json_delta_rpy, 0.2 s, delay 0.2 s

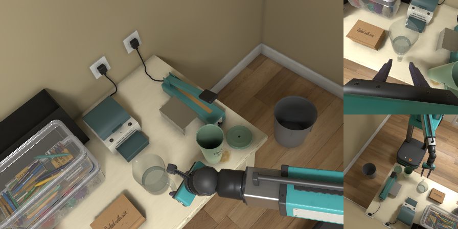R 664 343 899, 49 12 -87, 24 -97 0, 61. Camera 286 465 1919, 49 -24 -83, -67 -72 -19

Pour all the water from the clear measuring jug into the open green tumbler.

{"arm": {"position": {"x": 8.0, "y": 2.8, "z": -18.1}, "rotation": {"roll": 0.0, "pitch": 0.0, "yaw": 0.5}, "grip": 0.46}}
